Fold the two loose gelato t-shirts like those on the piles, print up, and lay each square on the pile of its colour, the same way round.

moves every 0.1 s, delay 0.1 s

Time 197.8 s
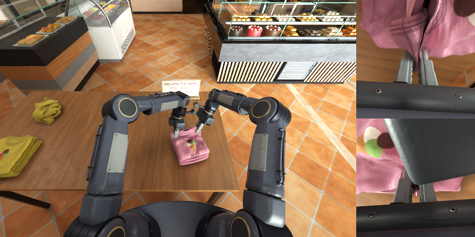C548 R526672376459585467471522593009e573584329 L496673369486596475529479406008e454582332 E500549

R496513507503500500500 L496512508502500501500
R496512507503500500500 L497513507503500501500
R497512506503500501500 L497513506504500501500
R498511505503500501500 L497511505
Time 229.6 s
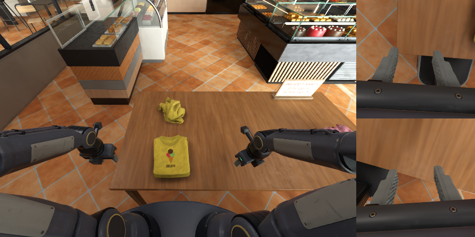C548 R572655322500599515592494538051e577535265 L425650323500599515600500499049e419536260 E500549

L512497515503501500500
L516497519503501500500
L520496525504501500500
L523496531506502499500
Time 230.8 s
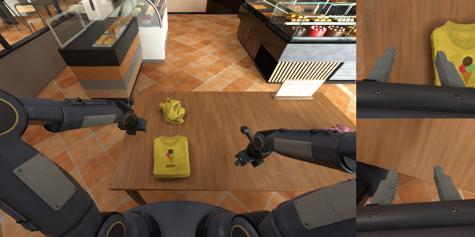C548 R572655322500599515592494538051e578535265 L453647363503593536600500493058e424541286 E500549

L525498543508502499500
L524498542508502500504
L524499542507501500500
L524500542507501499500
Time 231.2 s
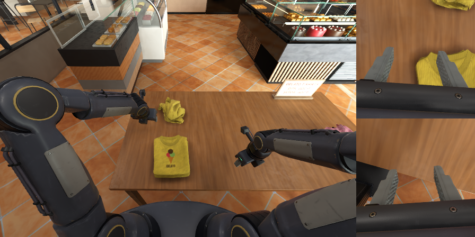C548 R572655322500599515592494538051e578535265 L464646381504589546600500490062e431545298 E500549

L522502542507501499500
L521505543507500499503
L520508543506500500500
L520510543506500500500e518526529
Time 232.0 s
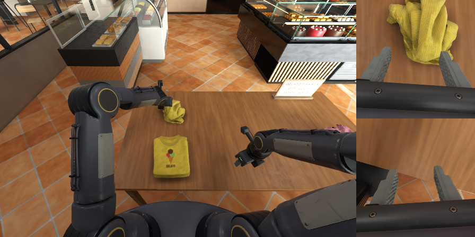C548 R572655322500599515592494538051e578535265 L481654417506580560599500490069e447563321 E500549

L511511530505500500500
L508509524504500499500
L505507518503500499500
L503505512
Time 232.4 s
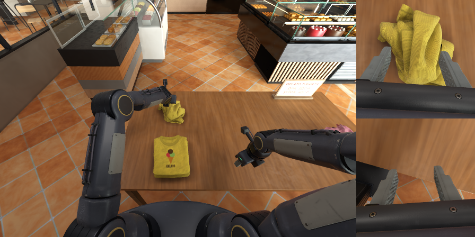C548 R572655322500599515592494538051e578535264 L486659430507576565599500490069e453576329 E500549

L502502506
L500500501501500500500
hold
hold
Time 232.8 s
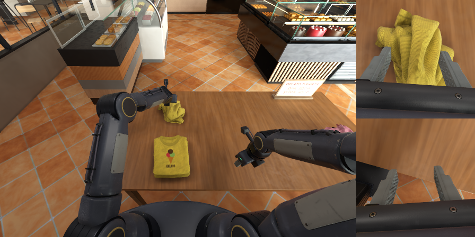C548 R572655322500599515592494538051e578535264 L486660431506575565599500490069e454578330 E500549

hold
hold
hold
L499498499
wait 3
L501503502
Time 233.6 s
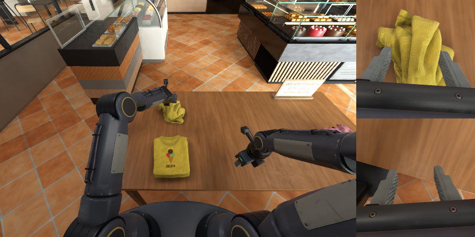C548 R572655322500599515592494538051e578535264 L486659431507575566599500490069e454577330 E500549

L503507505501500500493
L505513509502500500500
L507516511502500500487
L506520512502500499500
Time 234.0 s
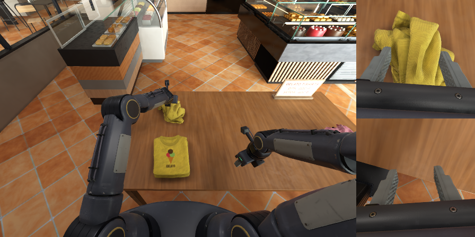C548 R572655322500599515592494538051e578535265 L488663434506574567599500490069e455581332 E500549

L504520512503500499500
L503521512
L503521511502500500500
L501521510
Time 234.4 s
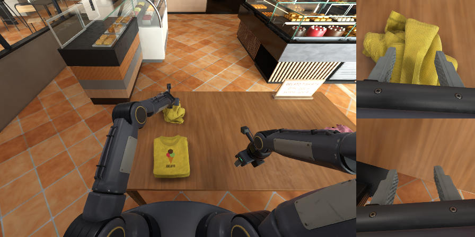C548 R572655322500599515592494538051e578535264 L490672440507572569599500490056e459592335 E500549

L500521510
L499517508501500500500
L499512504
L499505502
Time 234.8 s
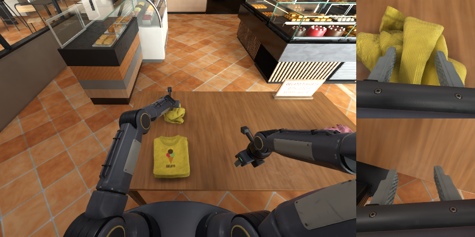C548 R572655322500599515592494538051e578535264 L491681444507572570599500490056e460603337 E500549

hold
L499499499
hold
hold
hold
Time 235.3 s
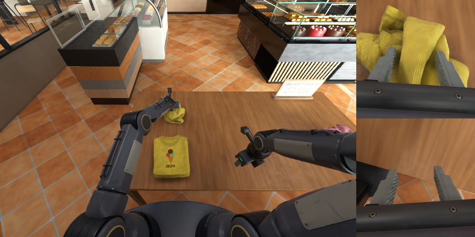C548 R572655322500599515592494538051e577535264 L490682444507571570599500490056e461605337 E500549

L500499499501500500490
hold
hold
hold
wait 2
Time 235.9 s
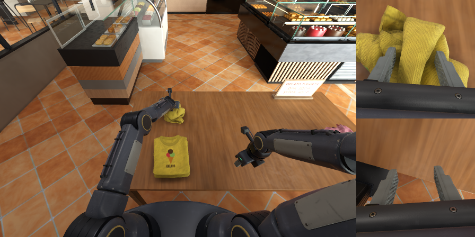C548 R572655322500599515592494538051e577535264 L490682444507571570599500490056e461605337 E500549

hold
hold
L499499498500500500491
hold
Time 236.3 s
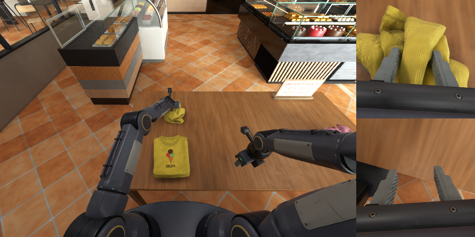C548 R572655322500599515592494538051e577535264 L490682444507571570599500490046e461605337 E500549

hold
hold
L499499499500500500490
hold
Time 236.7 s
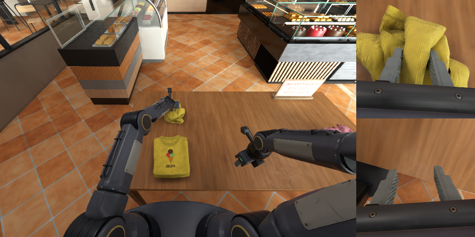C548 R572655322500599515592494538051e577535264 L490682444507571570599501490030e461605337 E500549

hold
hold
L500499499500500500492
hold
hold
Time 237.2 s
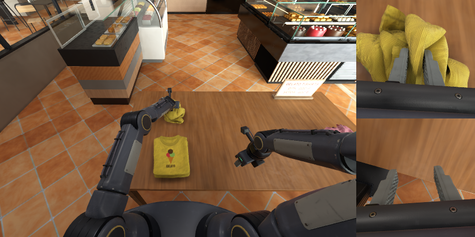C548 R572655322500599515592494538051e577535264 L490682444507571570599501490019e461605337 E500549

hold
L499499498500500500491
hold
hold
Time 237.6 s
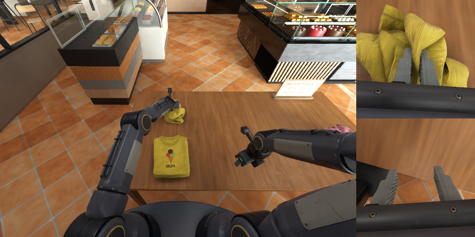C548 R572655322500599515592494538051e577535264 L490682444507571570599501490011e461605337 E500549

hold
L499499499500500499495
L499499499500500499495
hold
hold
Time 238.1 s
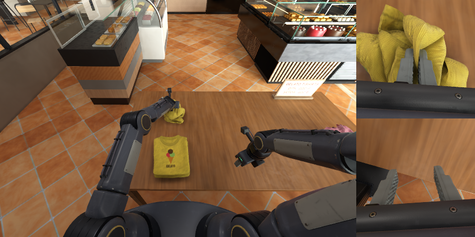C548 R572655322500599515592494538051e577535264 L490682444507571570599500490006e460605337 E500549

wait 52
L500493498501500500500
L500487498
L500479497502500500500
L500475495502500500500
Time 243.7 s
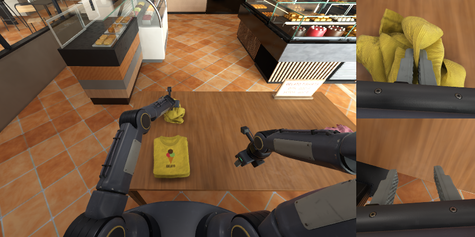C548 R572655322500599515592494538051e577535264 L490679444507571570599500490006e461603337 E500549

L501467495502500500500
L501462495503500500500
L500456494503500500500e496468491
L501452493504500499500e494466489
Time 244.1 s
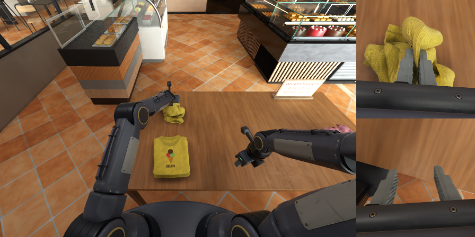C548 R572655322500599515592494538051e577535264 L491665442507568573599501490006e461591335 E500549

L500448493504500499500
L501447493505501499500
L501448493505501500500
L501447493505501500500
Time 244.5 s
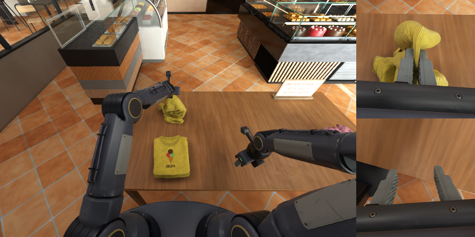C548 R572655322500599515592494538051e577535265 L491644440509563577599500489006e458577329 E500549

L500447493504501499500
L500448493504501499500
L500447493505501500500
L502447493505502499500
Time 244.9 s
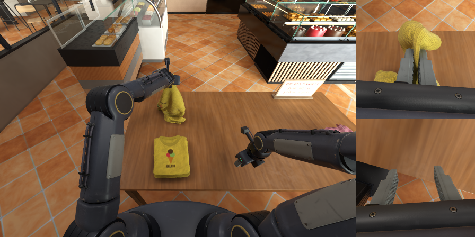C548 R572655322500599515592494538051e578535265 L492622438510558581599500487006e456565322 E500549

L501448492505502499500
L500448492505501499500
L502449490505501500500
L502447489505501500500e490487486
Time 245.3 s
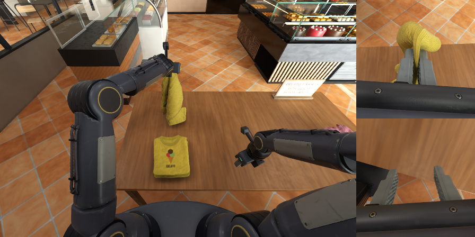C548 R572655322500599515592494538051e578535265 L493598434513551585599500485006e452555314 E500549

L502448487504502499500e488488487
L501448486504502499500
L502450485504503499500
L503451483504503499500
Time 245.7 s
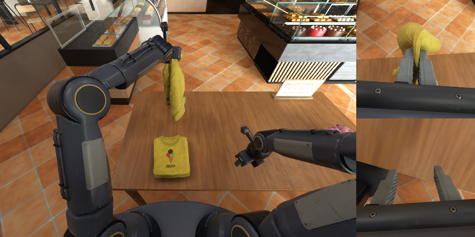C548 R572655322500599515592494538051e578535265 L494579430515546587598500483006e448551309 E500549

L503450482503502499500
L504451480503502499500
L505451479503502499500
L503454479504502499500
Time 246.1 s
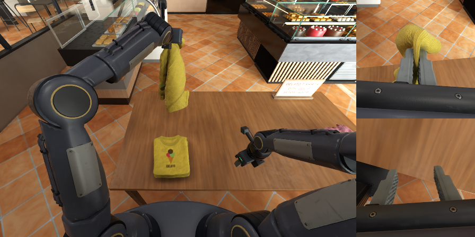C548 R572655322500599515592494538051e577535265 L495559422519542589598500479006e446546303 E500549

L504458480503502500500
L503464483503502500500
L503468485
L502475487502501499500
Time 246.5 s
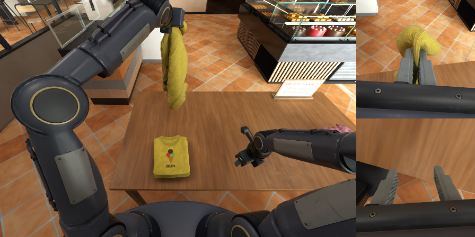C548 R572655322500599515592494538051e577535265 L497543415522538590597500476006e445542298 E500549

L501480489502501499500
L500486491
L500492495
hold
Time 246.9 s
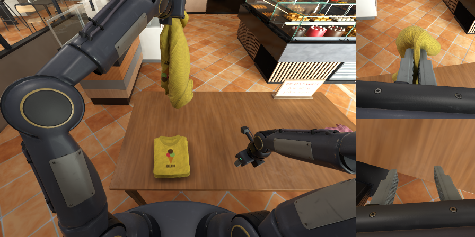C548 R572655322500599515592494538051e578535265 L498535411523536590597500475006e445541296 E500549

hold
hold
hold
hold
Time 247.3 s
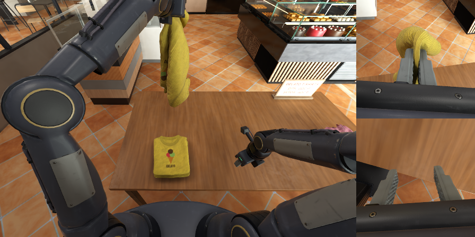C548 R572655322500599515592494538051e577535265 L498535411523536590597500475006e445541296 E500549

L499499498
hold
L499499498
hold
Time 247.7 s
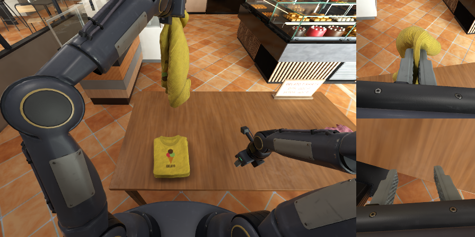C548 R572655322500599515592494538051e577535265 L498535411523536590597500476006e445541296 E500549

hold
hold
hold
hold
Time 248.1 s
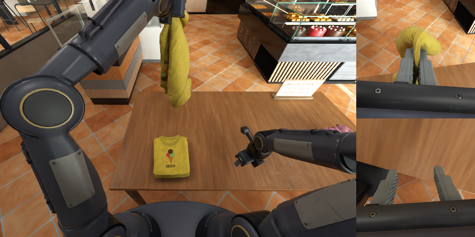C548 R572655322500599515592494538051e577535265 L498535411523536590597500476006e445541296 E500549

hold
hold
hold
hold
